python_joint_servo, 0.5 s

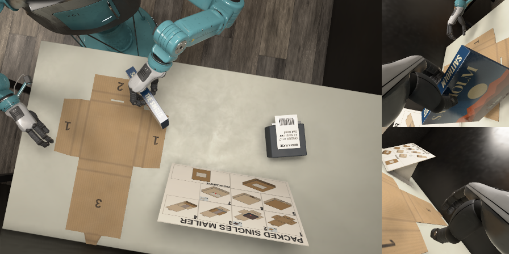R joints 54 79 -50 137 12 -38 71, 536 -235 97, 59 21 -78, 73 27 63, 45, tips 15 17 124, 21 77 125, 4 77 125. L joints 93 44 -45 112 87 -80 -14, 526 131 216, 36 -4 -93, -28 95 -14, 22, tips 16 -28 124, 22 -65 126, 4 -65 125. Torso joints 200. Base. Camera 723 210 1160, -7 2 -100, 29 96 0
right.servo_j([0.942, 1.372, -0.876, 2.397, 0.201, -0.664, 1.231])
right.gripper.move(0.045)
right.move_thumb(0.015, 0.017, 0.124)
right.move_index(0.021, 0.077, 0.125)
right.move_middle(0.004, 0.077, 0.125)
left.servo_j([1.624, 0.764, -0.794, 1.955, 1.513, -1.392, -0.243])
left.gripper.move(0.022)
left.move_thumb(0.016, -0.028, 0.124)
left.move_index(0.022, -0.065, 0.126)
left.move_middle(0.004, -0.065, 0.125)
torso.move(0.200)
base.move(0.000, 0.000, 0.000)

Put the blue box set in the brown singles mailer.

right.servo_j([0.910, 1.365, -0.879, 2.388, 0.151, -0.653, 1.255])
right.gripper.move(0.046)
left.servo_j([1.772, 0.562, -0.963, 2.091, 1.180, -1.585, 0.380])
left.gripper.move(0.007)
left.move_thumb(0.018, -0.055, 0.114)
left.move_index(0.020, -0.046, 0.118)
left.move_middle(0.004, -0.056, 0.121)
